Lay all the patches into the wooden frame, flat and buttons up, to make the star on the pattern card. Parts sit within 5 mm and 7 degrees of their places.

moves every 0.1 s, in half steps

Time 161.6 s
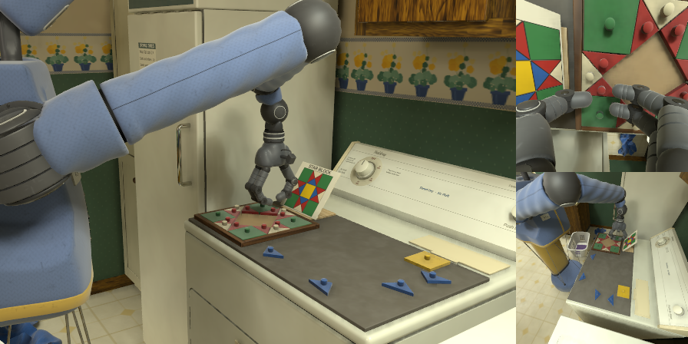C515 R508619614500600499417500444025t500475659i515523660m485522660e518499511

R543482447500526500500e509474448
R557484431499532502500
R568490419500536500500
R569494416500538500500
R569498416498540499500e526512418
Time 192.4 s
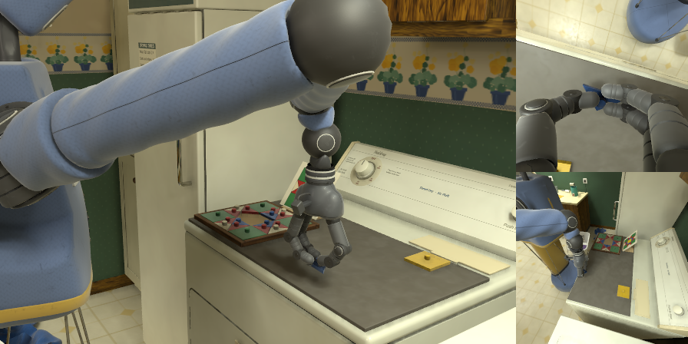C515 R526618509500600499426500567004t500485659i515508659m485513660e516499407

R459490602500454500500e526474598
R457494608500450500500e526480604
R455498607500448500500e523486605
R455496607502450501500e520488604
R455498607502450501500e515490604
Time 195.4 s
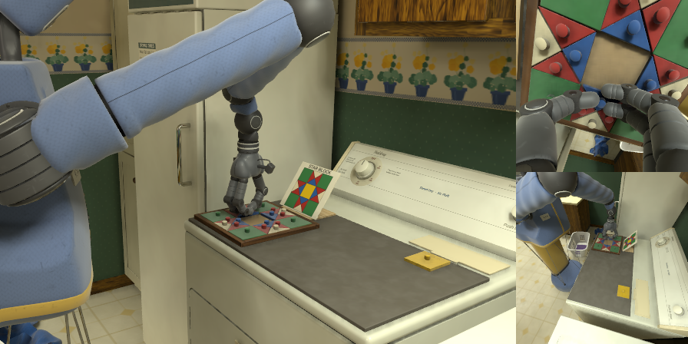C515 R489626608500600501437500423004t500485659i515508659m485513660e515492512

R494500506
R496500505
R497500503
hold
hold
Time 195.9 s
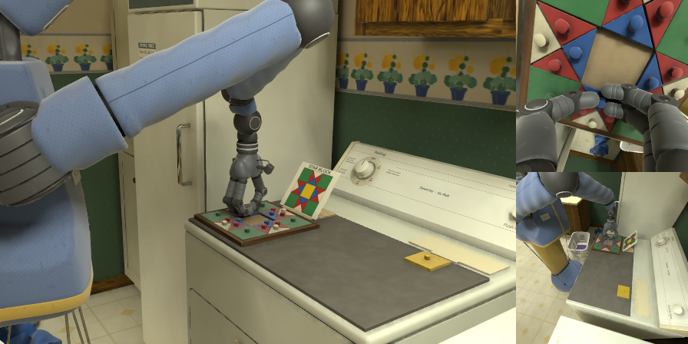C515 R489626609500600501437500423004t500485659i515508659m485513660e514493512

R497500501t500501499m500498499
Rt500501500m500499500
R497500501t500498500i500502500m500502500
Rt500497500i500503500m500503500
Rt500496500i500505500m500504500
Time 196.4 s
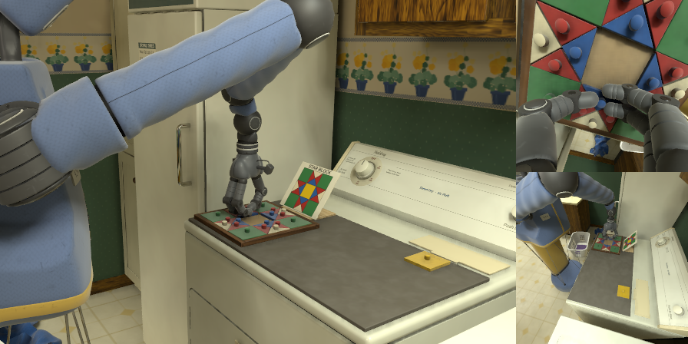C515 R488626609500600501437500423007t500483659i515510659m485514660e515493512

Rt500491501i500511500m500509500
R497492501t500490501i500511501m500510500
R496482501t500491501m500509500
R497470501t500498500m500503500
R501462498t500502499m500499500e490476492
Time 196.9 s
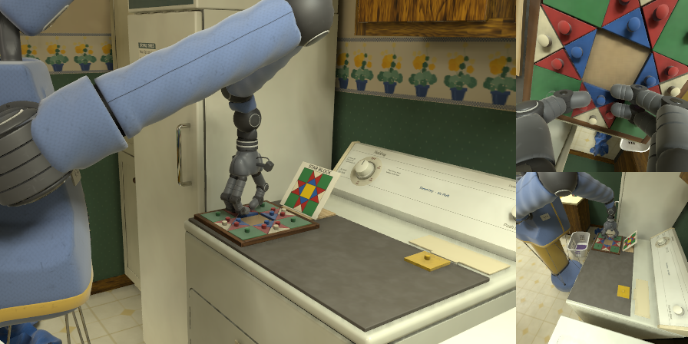C515 R488623609500600501437500423029t500472659i515521660m485525660e514491512

R515466488500496500500t500504499i500501500
R532474475500492500500m500498500
R558480459500488500500
R577486446498484499500
R586492439498482499500
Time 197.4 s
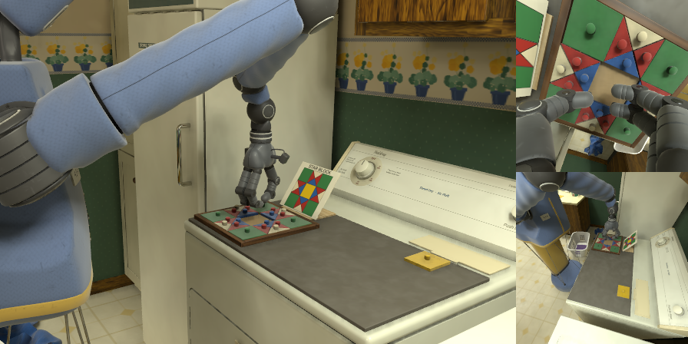C515 R498617603500600501442501419024t500476658i515522660m485523660e515486500

R589496437500482500500e516490434
R592496434501482498500
R592496434499480497500
R592498434498480499500
R593498437498480499500
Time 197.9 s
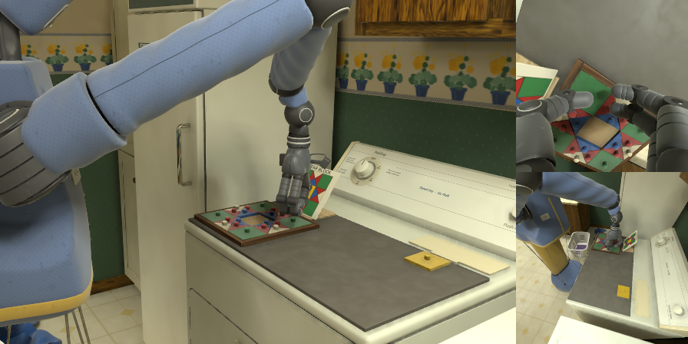C515 R522617585500600500457500410024t500476658i515522660m485523660e519483483

R594498435501480498500e505498447
R591498436501482498500e504496451
R592496434499482497500
R592496434499480497500
R593498437499480497500e519530450
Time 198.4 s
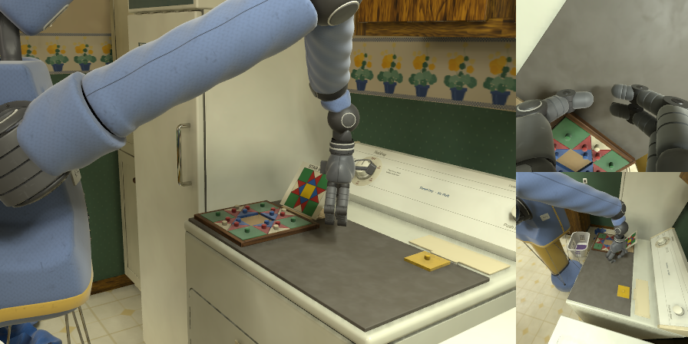C515 R547617567500600500474500404024t500476658i515522660m485523660e520482469

R593498437499482497500e524540449
R594500435498482499500e526548450
R592496434498480499500e519540458
R592498434499480497500e520546460
R591498436499480497500e515536469
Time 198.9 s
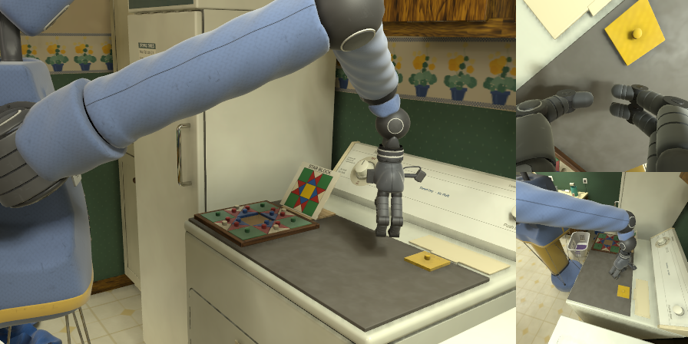C515 R575617548500600500493500400024t500476658i515522660m485523660e525492455

R584506440499482497500
R574512449499486497500
R553516463499490497500e513532494
R534514476499492497500e516540491
R515508488e513532494
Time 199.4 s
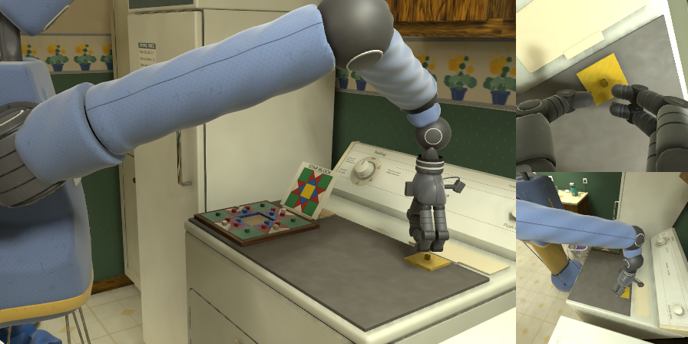C515 R592621535500600500506500400024t500476658i515522660m485523660e528499451

hold
R497498503500500500500
hold
R497498501
R497500501t500503500i500496500m500496500
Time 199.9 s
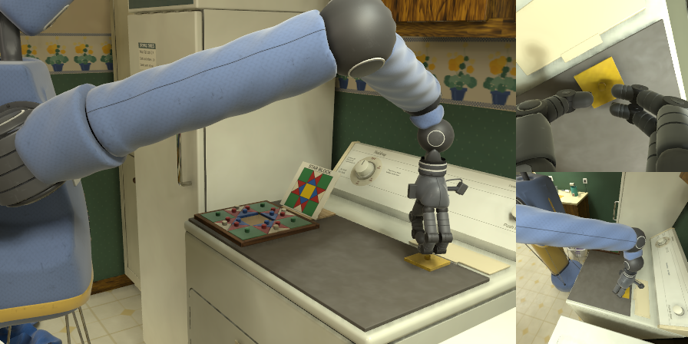C515 R593621535500600500506500400024t500476658i515522660m485523660e528501451

R497512501t500504500i500495500m500495500
R497526503t500504500m500495500
R497530503t500504500i500495500m500495500
R497524503t500503500i500495500m500495500
R496512501t500503500i500495500m500495500
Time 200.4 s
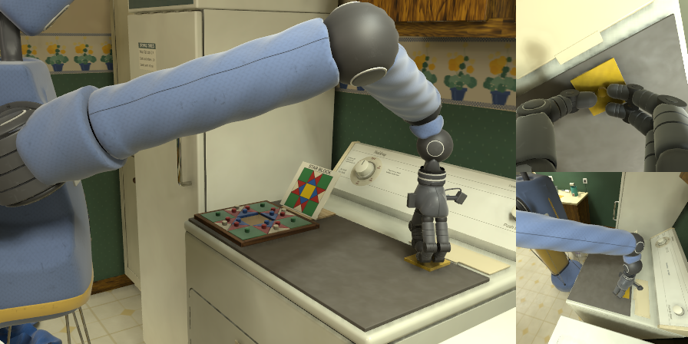C515 R593627535500600500506500400013t500481659i515516660m485516660e530504451

R496502501t500504500i500495500m500495500
Rt500504500i500501500m500495500
Rt500499500m500495500
Rt500500499i500499500m500500499
Rt500502499i500496499m500500499
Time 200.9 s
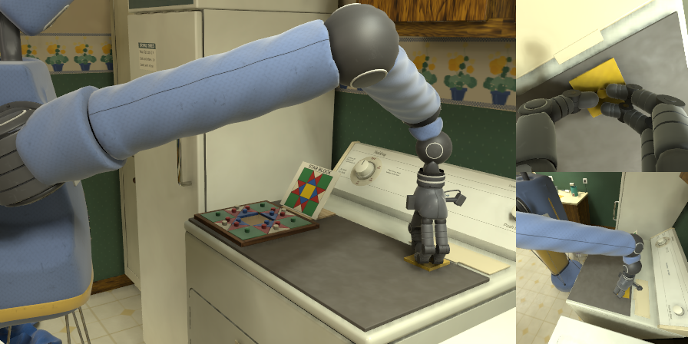C515 R593628535500600500506500400006t500483658i515514660m485509659e530504451

Rt500503499
R497496501t500502499
R497490501
R497480501
R497466501
R495458503
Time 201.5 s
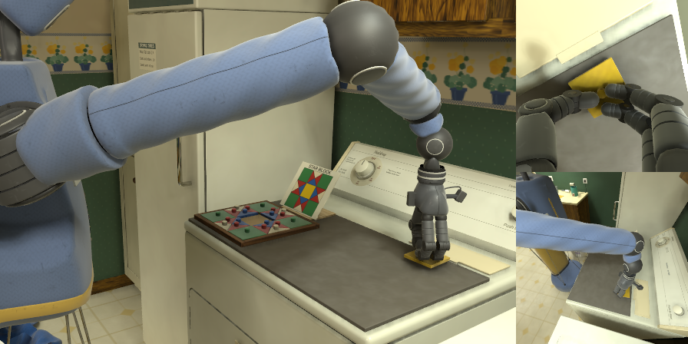C515 R593625535500600500506500400005t500484658i515513660m485510659e529503451

R480460510
R461468523
R438476538
R424480550500502500500
R412486555
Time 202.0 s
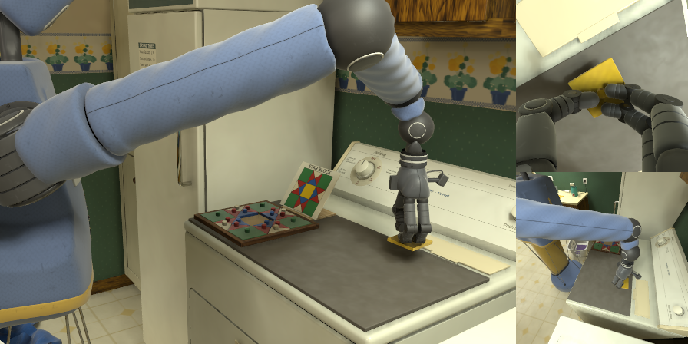C515 R582617542501600500506500400005t500484658i515513660m485510659e527498451

R407492555500502500500e499494523
R407496557499502502500e499494529
R406496559499502502500t500502499i500497499
R407498557499502502500m500499500
R407498557500502500500
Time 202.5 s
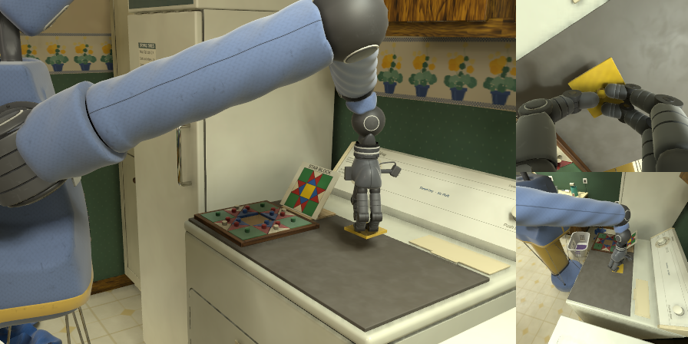C515 R560617556501600499504499400005t500484658i515513660m485510659e527496458

R407498557500504500500
R406496559t500503499i500496499
R404498558e498500548
R405498556501502503500e496498549
R406496559
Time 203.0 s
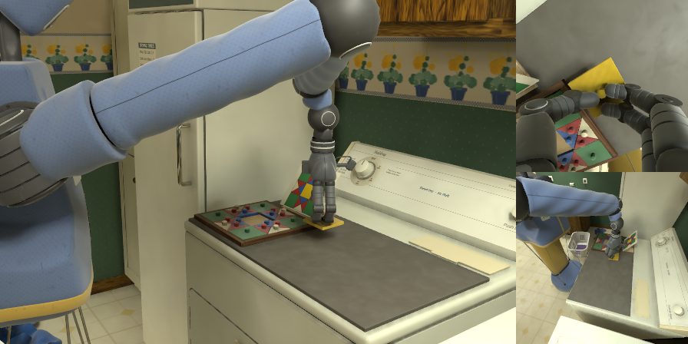C515 R534617572501600499502499400004t500485659i515513661m485509659e526495469

R407496557499502502500
R407498557499502502500t500502499i500497498
R406498559500502500500
R407498557500502500500
R407500557
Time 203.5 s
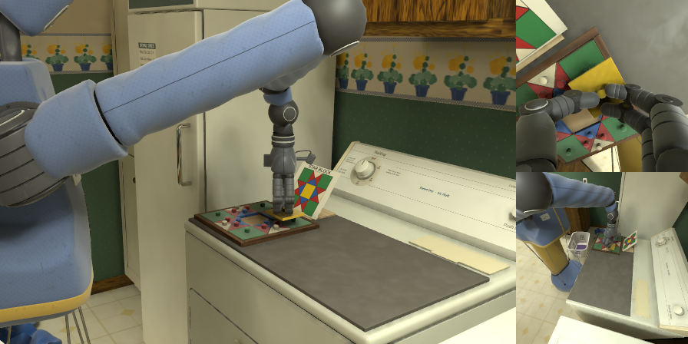C515 R510617587501600499500499400004t500485659i515513661m485509659e524495486

R414506553501502503500e489508564
R423512546
R442512535500502500500
R463510523
R482506511
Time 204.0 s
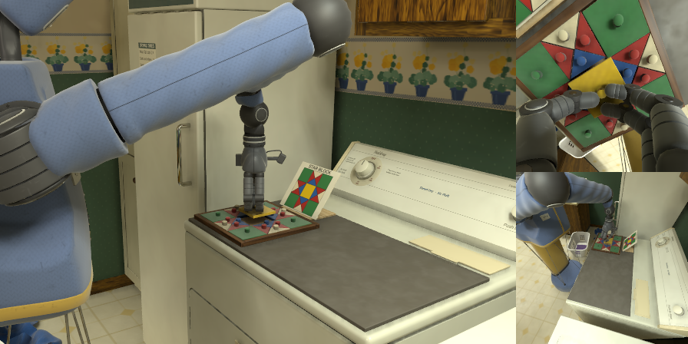C515 R493619598501600499498499400004t500485659i515513660m485509659e521496500

hold
R498498499502500501500
hold
R497500501
R497508503
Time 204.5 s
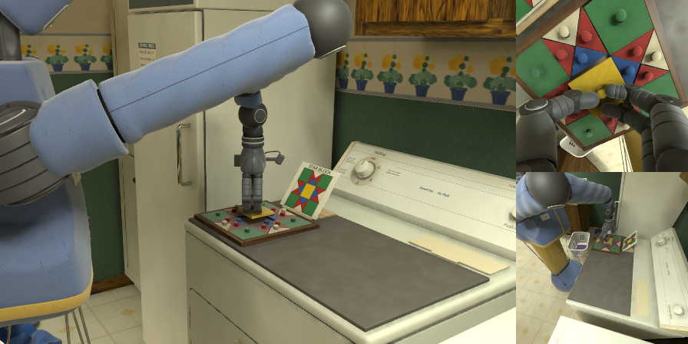C515 R493620598500600500498500400004t500485659i515513660m485509659e521497500

R497518503500498500500
R497522501
R497520501
R497514501
R496508501
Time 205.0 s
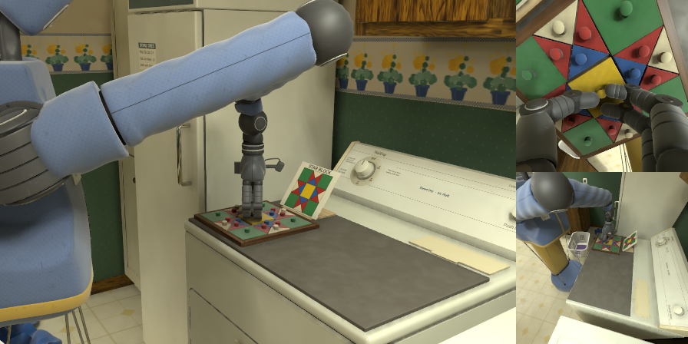C515 R493625599500600500499500400004t500485659i515513660m485509659e522500501

R496504501
R497502501
hold
hold
hold
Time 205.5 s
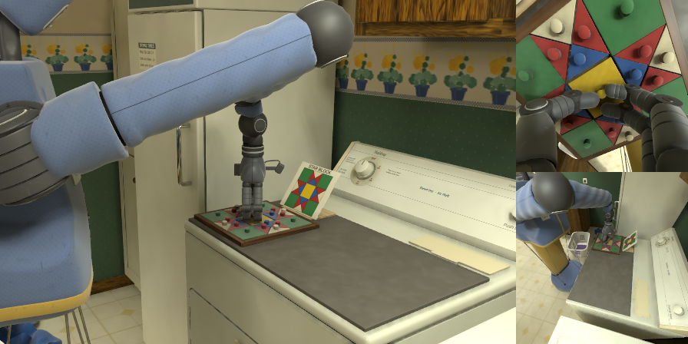C515 R493626598500600500499500400004t500485659i515513660m485509659e522501501

R497500503t500501500i500498499
Rt500500501i500499500
R497500501t500498500i500502500m500502500
Rt500497500i500503500m500503500
Rt500496500i500504500m500505500
Rt500491501i500508500m500511501
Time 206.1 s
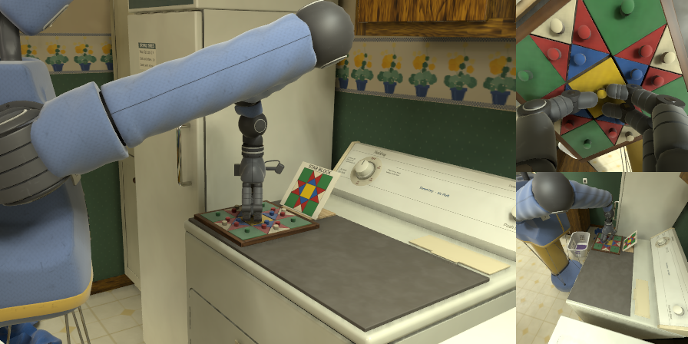C515 R493626599500600500499500400009t500482659i515515660m485512659e522501501

R497492501t500482500i500518500m500518501
R497482501t500476501i500522499m500520500
R497470501t500485499i500514499m500514500
R496462501t500497500i500505500
R496456501
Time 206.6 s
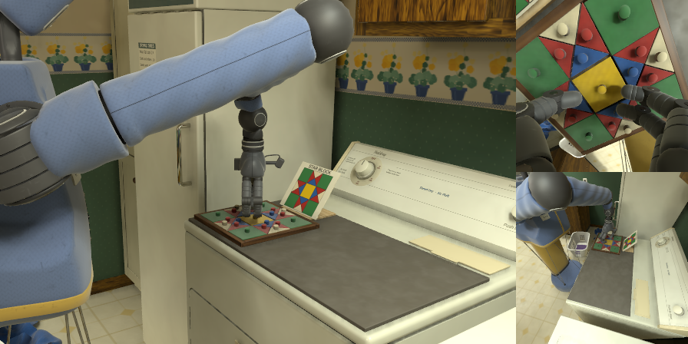C515 R493622599500600500499500400052t500460659i515536660m485533660e522498500

R496450501498500499500t500504500i500499500
R496432501i500499500e482456490
R493412502m500501500
R491400501
R491396501
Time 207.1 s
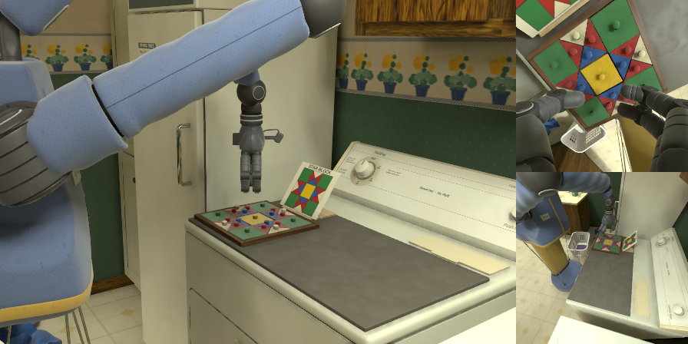C515 R492602599501600500499500400048t500464659i515535660m485534660e517486497

R493394502
R491396501e468438483
R491404501e451418483
R491414501e435406486
R493436502e438420490
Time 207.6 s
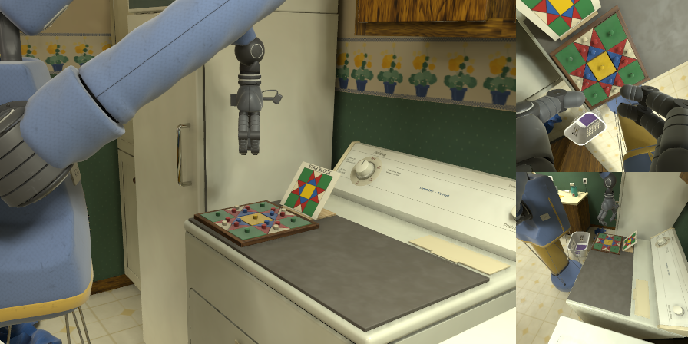C515 R490577599501600499499499400048t500464659i515535660m485535660e505466492

R495458503e463452492
R497480501
hold
hold
hold
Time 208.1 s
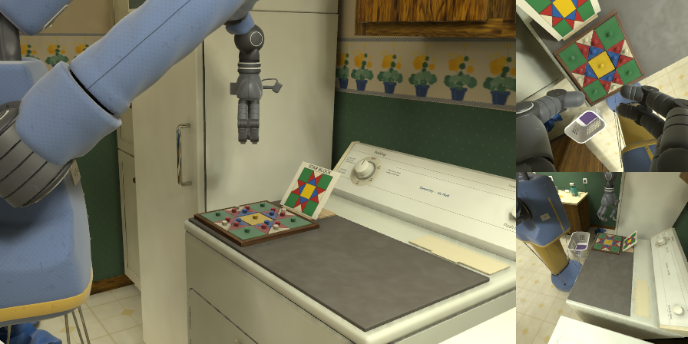C515 R490571599500600499499499400048t500464659i515535660m485535660e500460491

hold
hold
hold
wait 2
R495498503
hold
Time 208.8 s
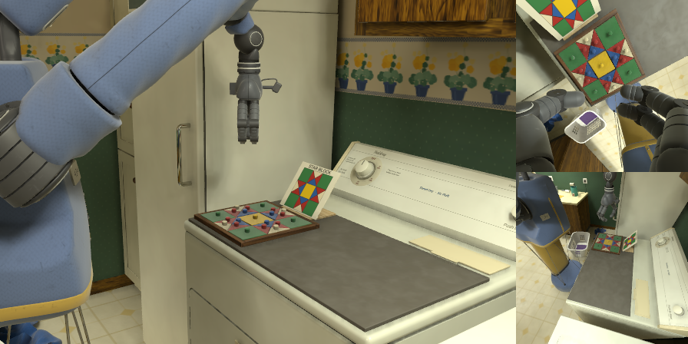C515 R490571599500600499499499400048t500464659i515535660m485535660e500460491

hold
hold
hold
hold
hold
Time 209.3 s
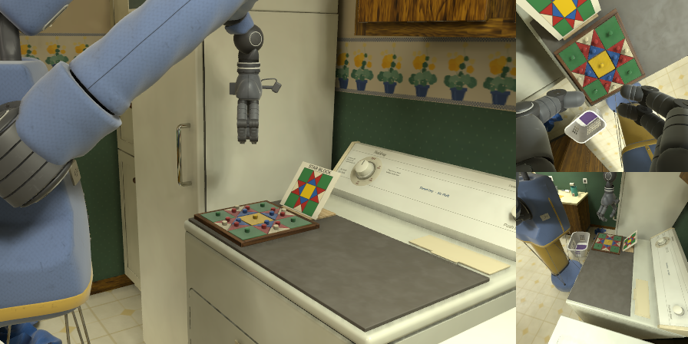C515 R490571599500600499499499400048t500464659i515535660m485535660e500460491

hold
hold
hold
hold
hold
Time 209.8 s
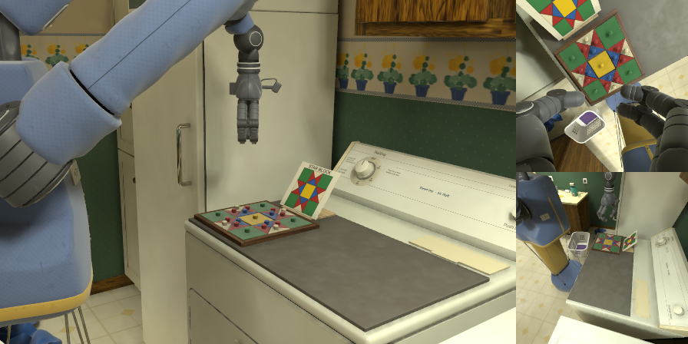C515 R490571599500600499499499400048t500464659i515535660m485535660e500460491

done
